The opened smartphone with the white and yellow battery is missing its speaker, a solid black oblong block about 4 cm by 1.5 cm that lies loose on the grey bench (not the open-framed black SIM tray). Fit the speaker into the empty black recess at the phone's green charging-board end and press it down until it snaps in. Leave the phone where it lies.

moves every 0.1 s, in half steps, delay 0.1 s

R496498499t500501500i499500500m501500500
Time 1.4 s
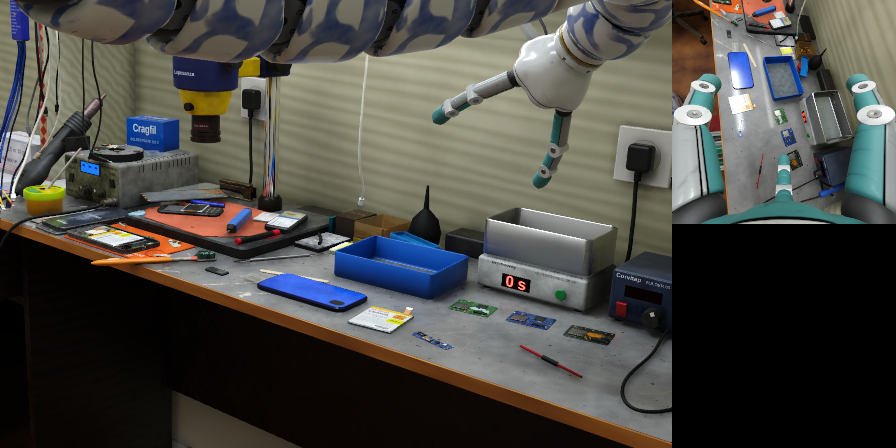C515 R552536515466564569593513534142t500418647i571541647m429541647e522496429

R485504508499496498500t500512500i490494500m510494500
R466514524498490493500
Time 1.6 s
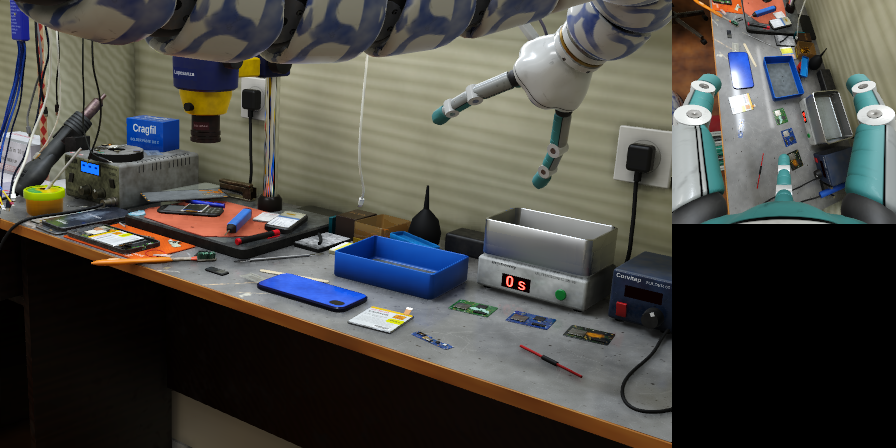C515 R552536515465564569593513535142t500421647i568540647m432540647e521496430

R441528542495482488500t500511500i491495500m509495500
R419542558492474485500t500507499i491495499m509495499e475486545
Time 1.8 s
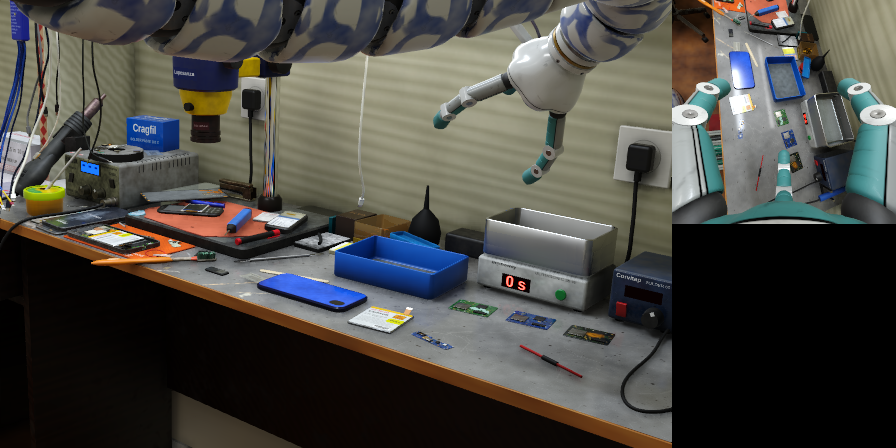C515 R548538518464565567592511538124t500430647i561535647m439535647e520496432

R412548561492470483500t500506500i491495500m509495500e471490550
R413546557492470483500t500505500i491495500m509495500e459506565
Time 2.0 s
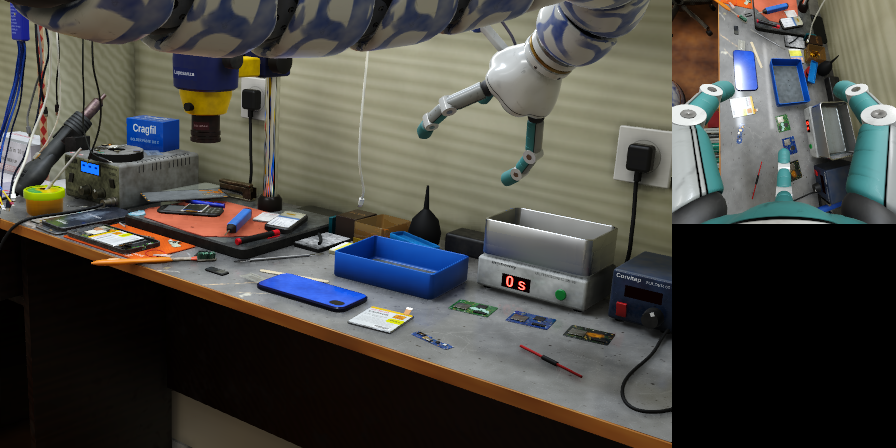C515 R541542523462568562589508545113t500434647i555532647m445532647e517494436

R422540549494474486500t500506500i490494500m510494500e445526578
R417542552494474484500t500507500i490494500m510494500e427538596
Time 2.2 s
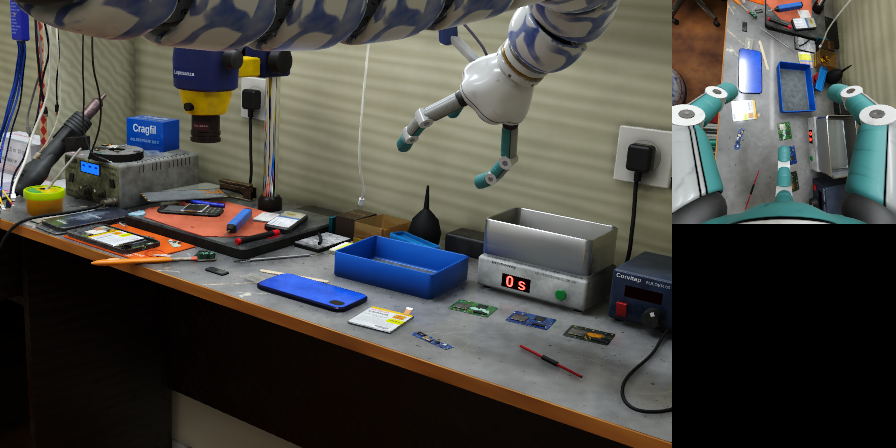C515 R535546527460571558585505552104t500437647i551529647m449529647e513496442

R408546555493472481500t500508500i490494500m510494500e413538609
R394556560491466481500t500508500i490494500m510494500e402538614
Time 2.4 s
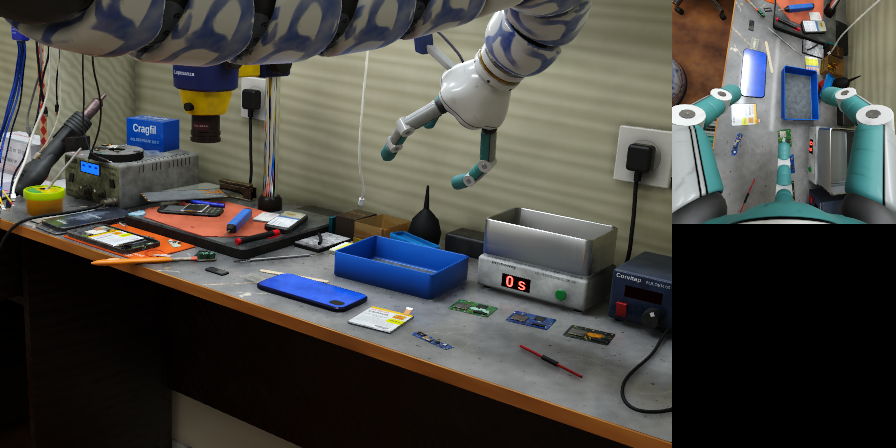C515 R529550531460574554581502558091t500442647i544526647m456526647e507499450

R388556560491464479500t500508500i490494500m510494500e395534616
R384560559492462477500t500508500i490494500m510494500e390530610
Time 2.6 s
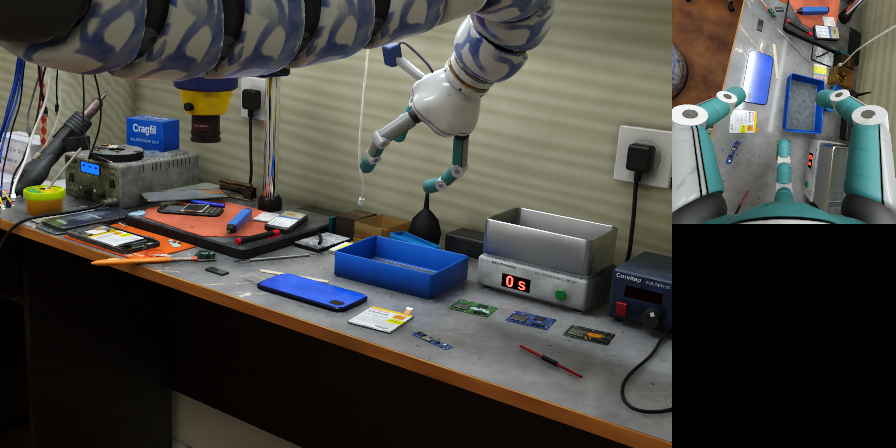C515 R520554536459577549575499566079t500447647i539522647m461522647e498502460

R382558556494462476500t500508500i489494500m511494500e387526601
R379562553494460476500t500511500i490494500m510494500e385526592
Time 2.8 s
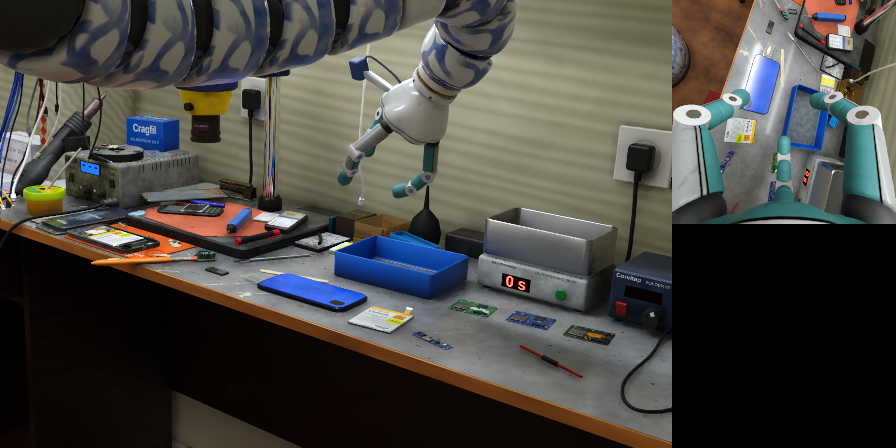C515 R511559541459580543567495574067t500452647i533519647m467519647e489504468

R382558552495460474500t500512500i495497500m505497500e386520587
R378558549495460474500t500512500i496498500m504498500e380520581
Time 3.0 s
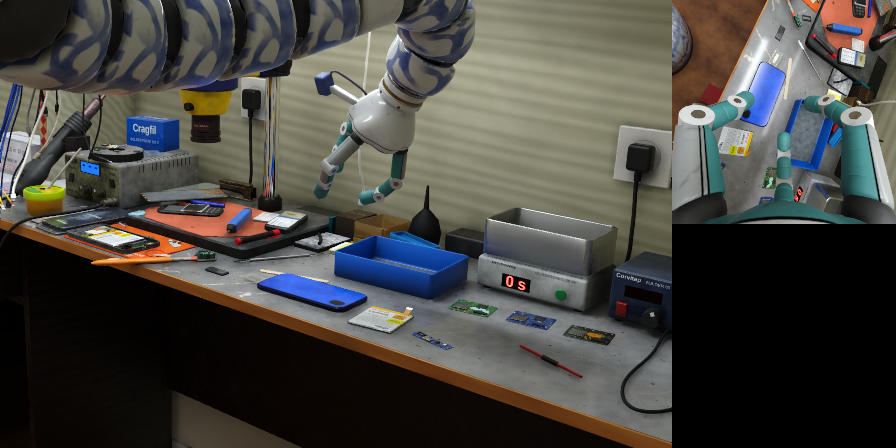C515 R502564545460584538558492581054t500459647i528516647m472516647e480506475

R375558546497458474500t500512500e374524573
R376558544497458472500t500508497i487492495m513492495
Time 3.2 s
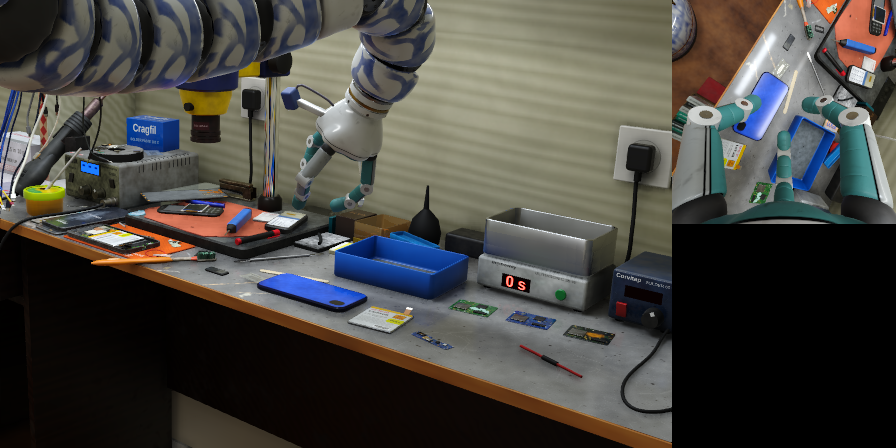C515 R492569549462587532548489587048t500466647i527515647m473515647e470508482

R376556542499458473500t500504500i499499500m501499500
R376562542499460475500t500510497i488493495m512493495
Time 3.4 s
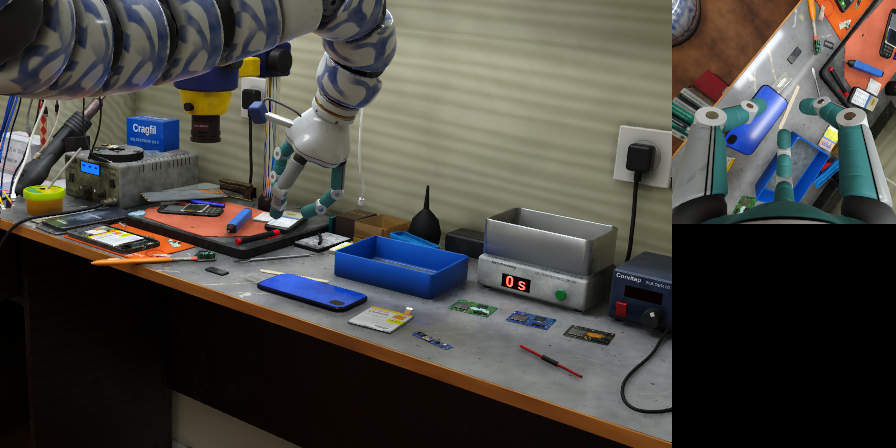C515 R483574552465590528537486592035t500470645i520512645m480512645e460509486

R379566541500464477500t500500501i505503502m495503502
R391570542501472482500t500499501
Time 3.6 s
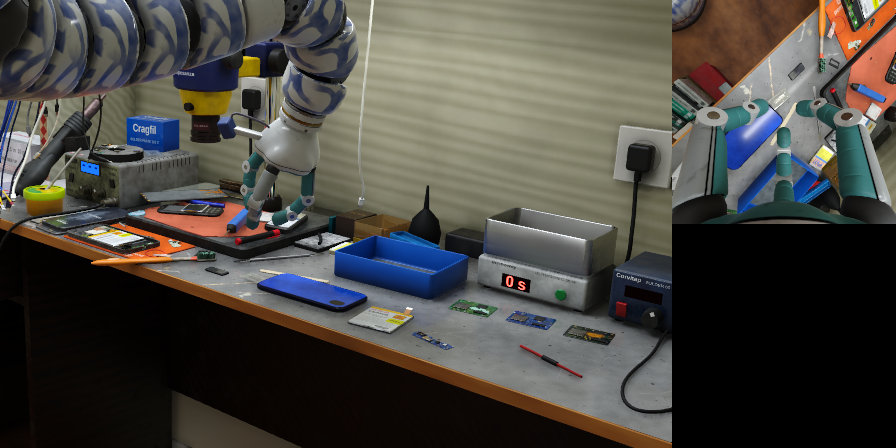C515 R473579555468592524526484595029t500475645i518510644m482510644e451511490

R410570541502482486500
R432564537
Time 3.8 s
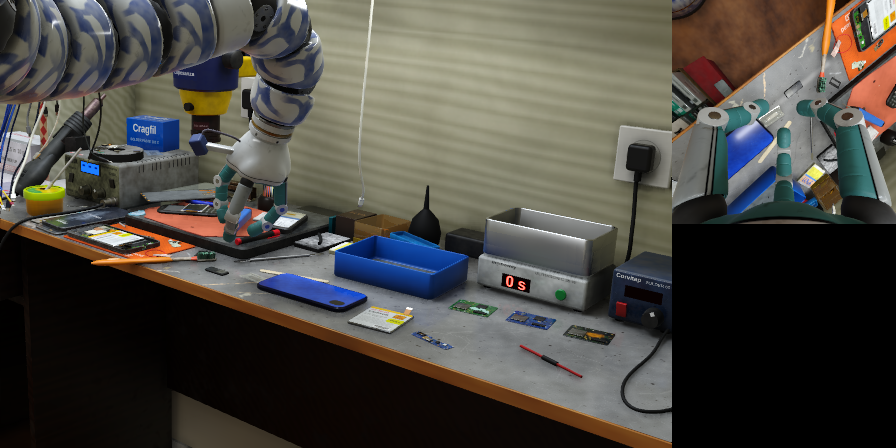C515 R465585559470593522518483597040t500471646i524514646m476514646e445514491

R452552530501496496500
R469536520
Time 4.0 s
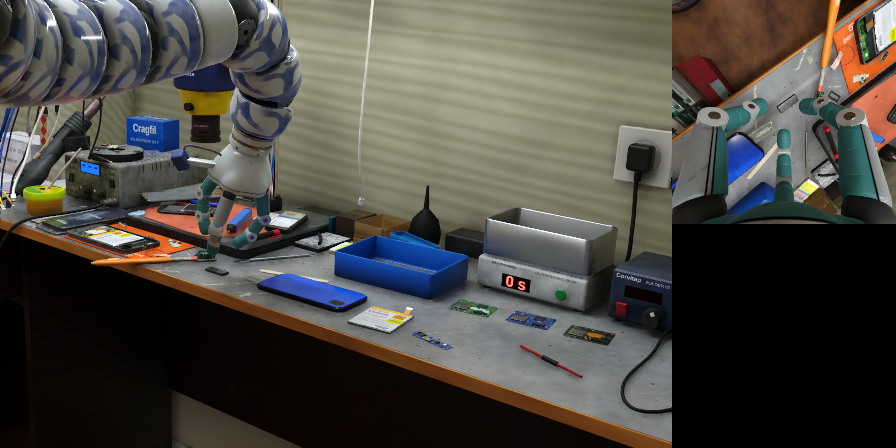C515 R461590561472593522517482597042t500471647i525514647m475514647e443516492

R482520512
hold
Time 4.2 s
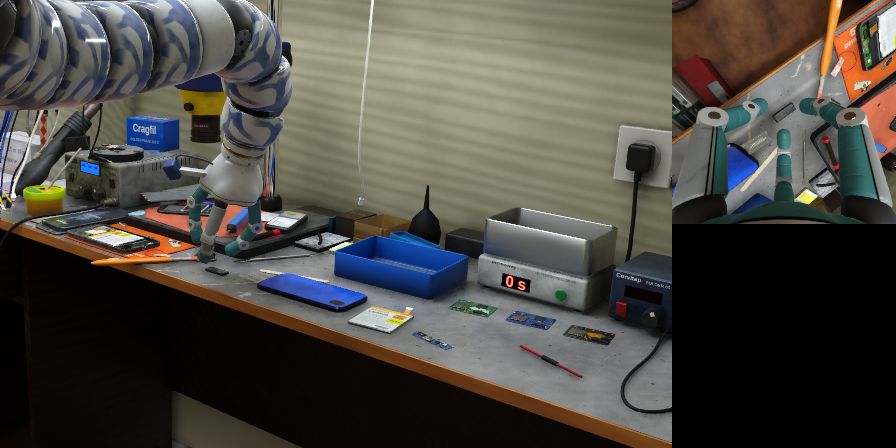C515 R459593563471593521516483597042t500471647i525514647m475514647e444517492

R498500501
hold
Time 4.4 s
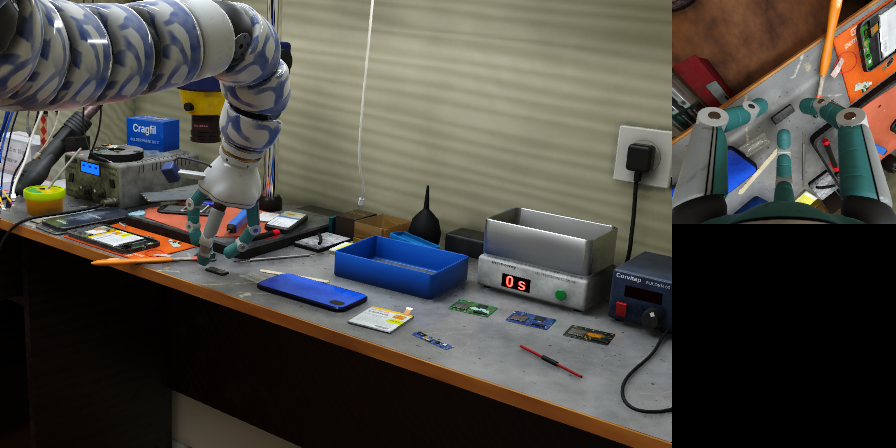C515 R459593563472593522516482597042t500471647i525514647m475514647e444518492

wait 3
R496496499
hold
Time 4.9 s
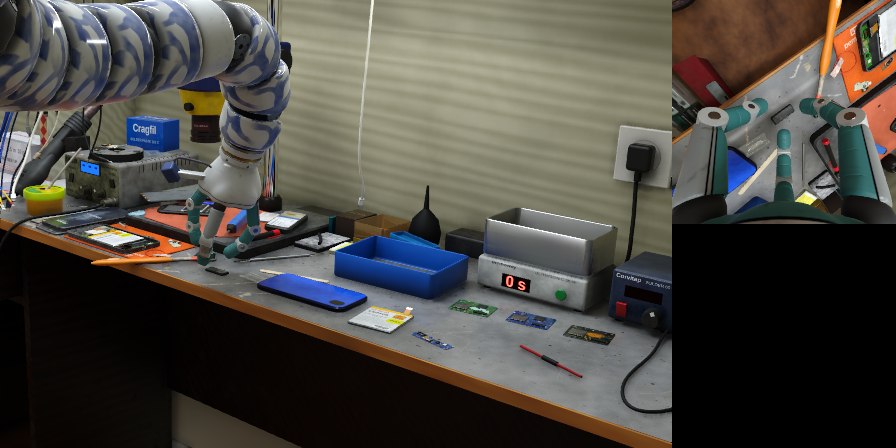C515 R459593563471593522516482597042t500471647i525514647m475514647e443518492

hold
hold
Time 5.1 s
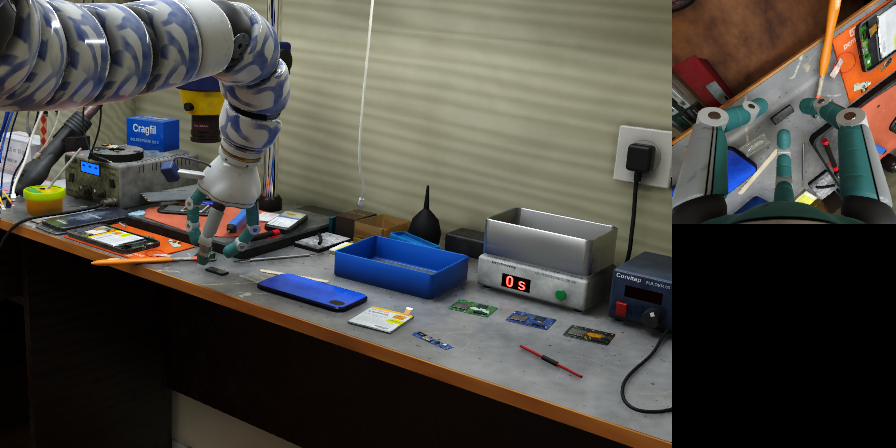C515 R458593563471593522516482597042t500471647i525514647m475514647e443518492

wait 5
Rt500505500i496498500m504498500
R499502502
R501504504t500505500i496498500m504498500
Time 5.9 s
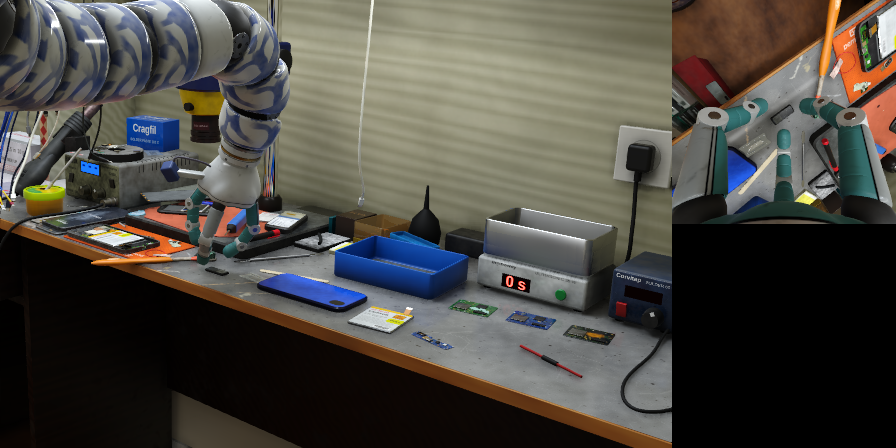C515 R458593563471593522516482597039t500473647i524514647m476514647e443518492

R500508506t500505500i496498500m504498500e508512502
R500508508t500503499i496498499m504498499e505516504
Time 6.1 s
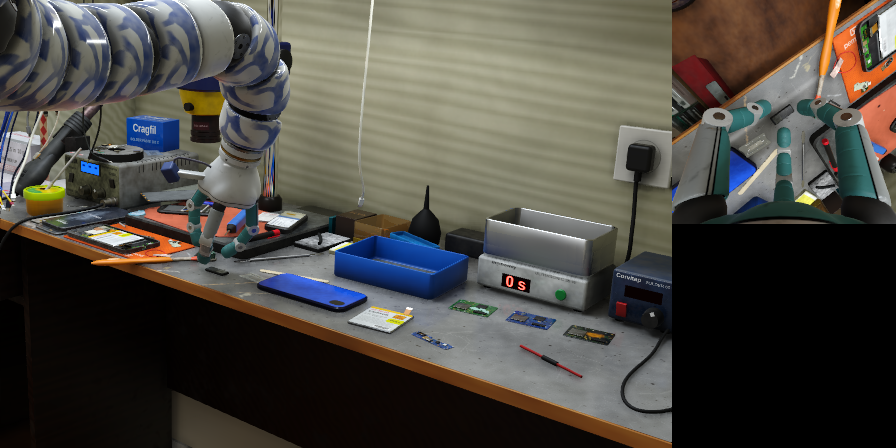C515 R459593563472593522516482597033t500476647i522512647m478512647e444518492

R500508508t500514494i482490491m518490491e505518505
R502508509t500505498i494496497m506496497e509518507
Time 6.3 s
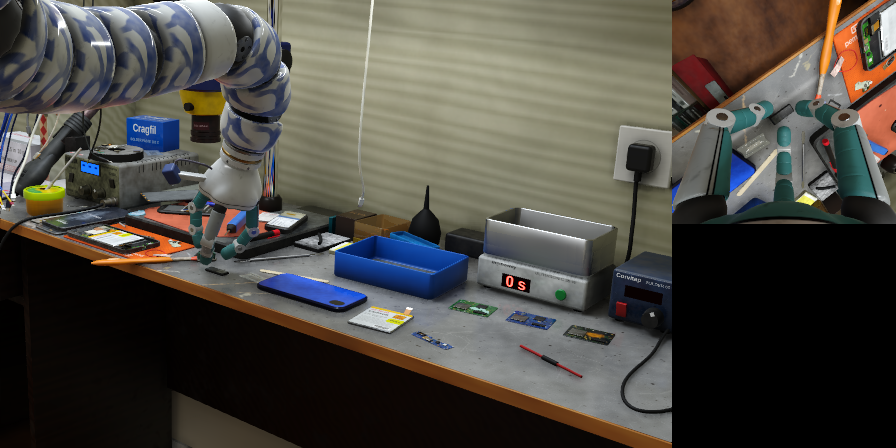C515 R459594564471593522516482597028t500478646i519511646m481511646e444520493

R500510508t500514494i483490491m517490491
R498510508t500498502i502501502m498501502
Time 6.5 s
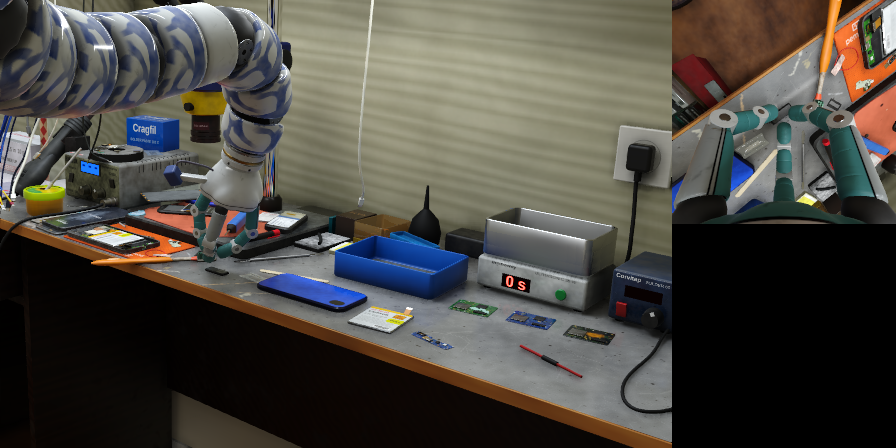C515 R459595565471593522516482597010t500485643i510506642m490506642e445521493

R500510508t500493504i508505505m492505505
R502508509t500490505
